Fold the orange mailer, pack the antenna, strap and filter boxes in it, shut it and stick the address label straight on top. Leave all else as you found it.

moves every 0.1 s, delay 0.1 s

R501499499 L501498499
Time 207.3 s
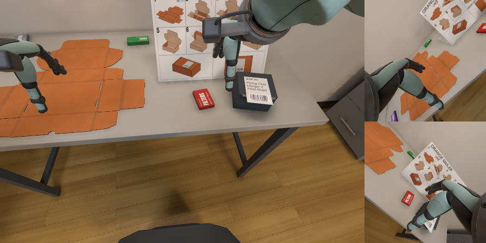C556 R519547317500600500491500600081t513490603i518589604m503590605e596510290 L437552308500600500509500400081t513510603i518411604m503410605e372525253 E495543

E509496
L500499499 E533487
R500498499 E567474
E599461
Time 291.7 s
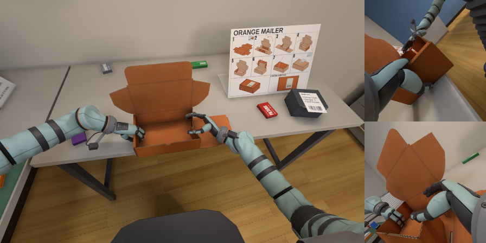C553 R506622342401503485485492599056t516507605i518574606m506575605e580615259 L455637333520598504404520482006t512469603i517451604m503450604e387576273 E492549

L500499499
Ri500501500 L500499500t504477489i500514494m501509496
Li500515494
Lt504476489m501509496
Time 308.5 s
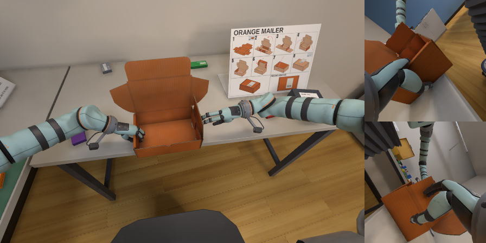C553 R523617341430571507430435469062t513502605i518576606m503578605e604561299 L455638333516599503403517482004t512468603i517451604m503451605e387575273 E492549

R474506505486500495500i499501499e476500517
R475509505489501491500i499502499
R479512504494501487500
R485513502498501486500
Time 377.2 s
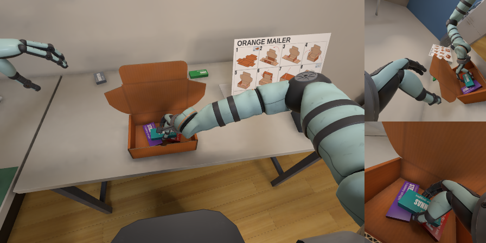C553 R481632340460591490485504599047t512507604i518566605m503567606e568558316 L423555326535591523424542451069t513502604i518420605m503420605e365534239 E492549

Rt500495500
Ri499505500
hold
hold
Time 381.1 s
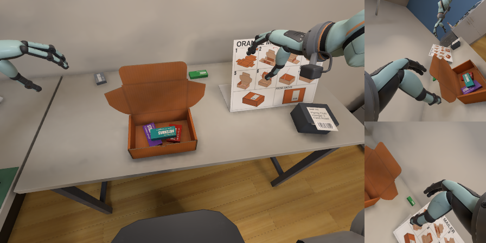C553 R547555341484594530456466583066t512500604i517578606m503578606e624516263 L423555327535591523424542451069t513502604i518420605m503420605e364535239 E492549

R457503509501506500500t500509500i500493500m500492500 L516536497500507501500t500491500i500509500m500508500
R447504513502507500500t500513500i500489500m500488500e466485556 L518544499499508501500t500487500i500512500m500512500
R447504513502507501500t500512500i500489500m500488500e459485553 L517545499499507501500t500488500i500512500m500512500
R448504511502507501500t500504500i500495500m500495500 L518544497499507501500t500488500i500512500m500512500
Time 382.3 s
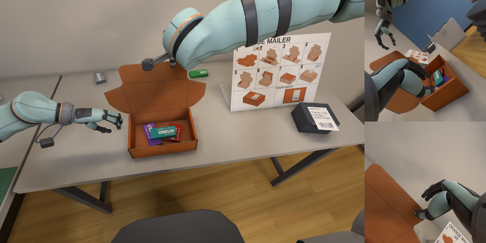C553 R488561355493592538482461590035t513516604i517563605m503563605e566506310 L445607324537592510411538476022t513477603i518444605m503440605e372563255 E492549

R492499501 L505506498500501500500i500497500
R502498499500500501500 Lm500499501
hold
hold
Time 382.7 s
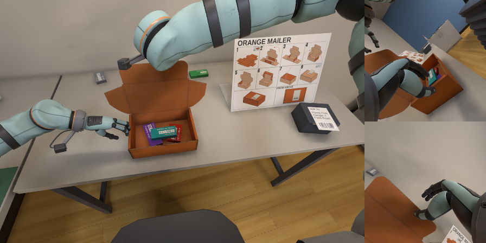C553 R480562357494592539485460591036t512515604i517563605m503563605e558507312 L448613323537593508410538479029t513481604i518440605m503439605e374567256 E492549

hold
R501499500 L500499501
R502498501 L500499501
L501498500
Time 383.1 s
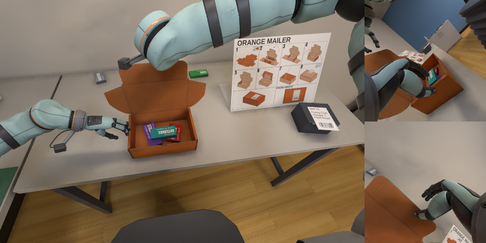C553 R480562357494592539486461591036t512515604i517563605m503563605e558507312 L448613324537593508410538479029t513481604i518439605m503439605e374567257 E492549

hold
hold
hold
R500507500499500500500t500505500i500494500m500495500 L500508498
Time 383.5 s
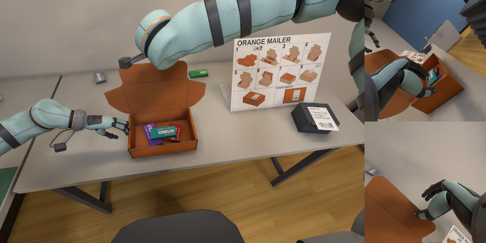C553 R481562358494592539486460591036t512515604i517563605m503563605e558507312 L448613324537593508410538479029t513481604i518439605m503439605e374567257 E492549

R500515501498500500500 L500518496500501500500
R501518502498500500500t500505500i500494500m500495500 L501518497
R501518502498501500500t500504500i500494500m500494500 L501513498
R501517502497501500500t500504500i500494500m500495500 L501509498
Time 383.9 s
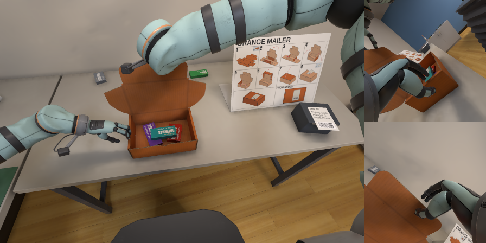C553 R480568358494593537486463592026t513519604i517558606m503559605e557510313 L448619323537593508410538480029t513481604i518439605m503439605e375570256 E492549

R501516501t500504500i500494500m500494500 L501507498
R501509501499500500500t500504500i500494500m500494500 L501507499500500501500
Rt500504500i500494500m500494500
Rt500504500i500494500m500494500 Lm501503501
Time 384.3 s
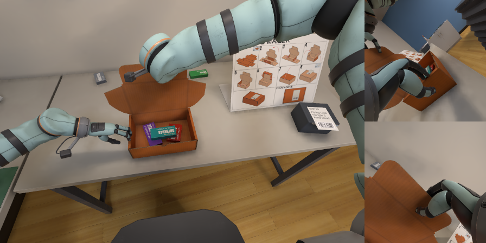C553 R480574360495594534486465593015t513524604i517551606m503552606e556515315 L447621324538592509410539480031t513481604i517439605m503437605e375572257 E492549

Rt500505500i500493500m500494500 L502506499i500501500
Rt500505500m500494500 Lm501504501
R501499499501500500500t500505500i500496499 Li500502500
R502500496507500501500t500504499i500496499m500498499 Lm500504501
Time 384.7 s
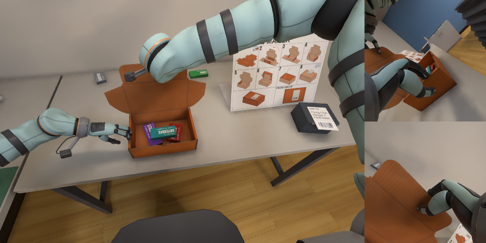C553 R480575360495594534486466593004t513528605i518544606m503545606e556515315 L447621324538592509410539480031t513482604i518439605m503437605e375572256 E492549

R502501493514500502500t501513495i499491496m500497497 Lm500505501
R502501491518500502500t502521491i499486493m501494496
R502502491519500503500t503524489i499485492m501494496e493509503
R502503493519500503500i500486494
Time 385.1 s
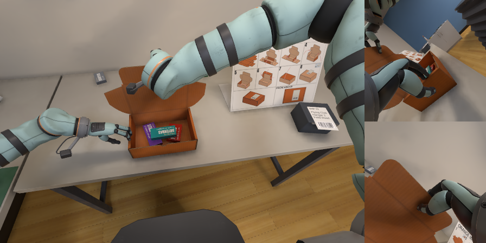C553 R481575357492585553487447584000t513530604i516541605m504542604e554518316 L447621324538592509410539480031t513482604i518439605m503438605e375572257 E492549

R502503493519500503500i500486494e494524506 Lm501505501
R502504494519500503500t503522490e497533507
R502506495519500503500e500540507 Lm501506501
R501507495519500503500e502545506
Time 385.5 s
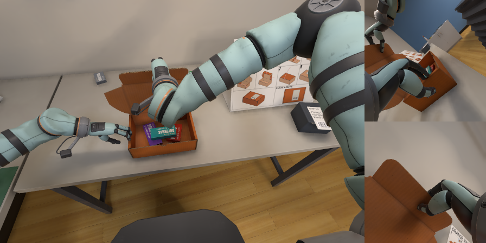C553 R481576355489569571490428569000t513530604i518541605m504541604e552526319 L447621324538592509410539480030t513482604i518440605m503438605e375572257 E492549

R501508496519500503500e501548503
R501510498519500503500e501545500
R500512499519500502500e500542498
R500515500519500502500e499540496 Li500499500
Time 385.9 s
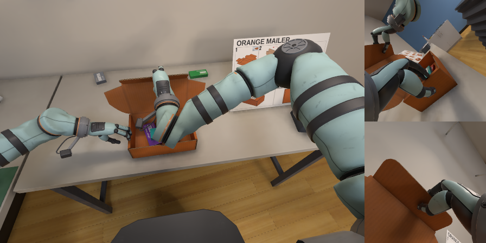C553 R481578354487547587494412547000t513531604i518541605m504542604e553544320 L447621324538592509410539480030t513482604i518440605m504439605e375572257 E492549

R500516503517500502500e497537494
R499517509513500502500t502519492i498484492m500492496e497528494
R498518513508500501500e496522495 Lm500506501
R498517516504500500500e496517496
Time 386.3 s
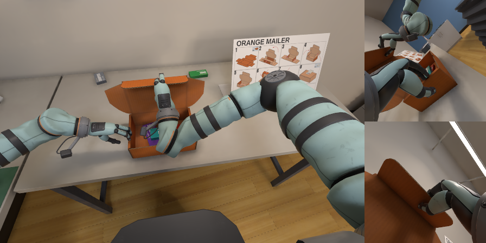C553 R481582355485524596497403524000t513533603i518543606m505543605e552559318 L447621324538592509410539480030t513482604i518439605m504439605e375572257 E492549

R498516518e496513496
R498515519e497510496
R498515519497500499500e497509497
R498516519495500499500e498510497
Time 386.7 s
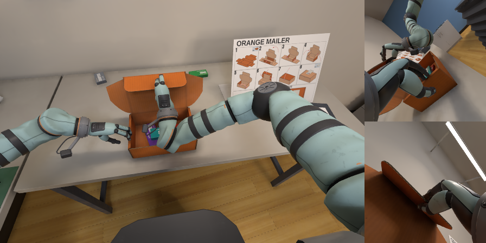C553 R479588364485519597497402519000t513532604i517543606m505544605e550566316 L447621324538592509410539480030t513482604i518439605m503439606e375572257 E492549

R499515515e499510497
R501507500i499480490m499488494e506510497 Lm501506500
R503499484e513512496
R505494476498500500500e517515495
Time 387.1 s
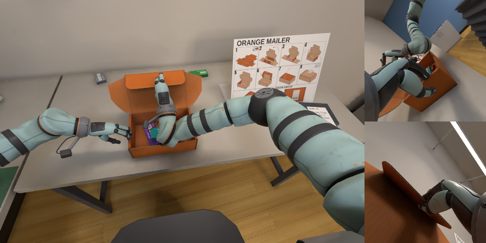C553 R479591367485521597497402521000t513533603i517545606m504546606e551568315 L447621324538592509410539480030t513482604i518439605m503439606e375572257 E492549

R506493472499500500500t503519491i499481491m502490495e517517493
R506495471500500500500e514516493
R505498472e510513494
R505501471500500500500e507513494
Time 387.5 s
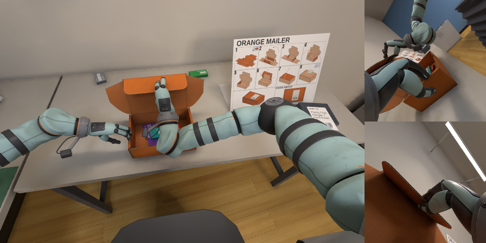C553 R481587356485520597497402519000t513533603i517545606m502546606e557574313 L447621324538592509410539480030t513482604i518439605m503439605e375572257 E492549

R505503470e505514493
R505505471e504515491
R505507471499500500500e504516490
R505510471e503519488
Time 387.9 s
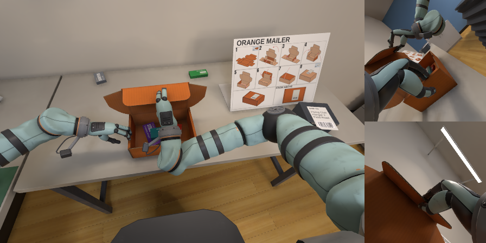C553 R483586343485518597497402518000t513533603i517545606m503546605e560580310 L447621324538592509410539480030t513482604i518439605m503439605e375572257 E492549

R504511474e504522486
R502508485e503516490
hold
R500502500
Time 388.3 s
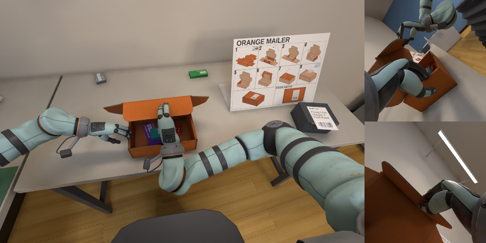C553 R484589332485518597498402518000t513533603i517544606m503545605e561587305 L447621324538592509410539480030t513482604i518439605m503439605e375572257 E492549

Ri499482492m501492497
R500499500500500500500 L500499500500500500500
hold
hold
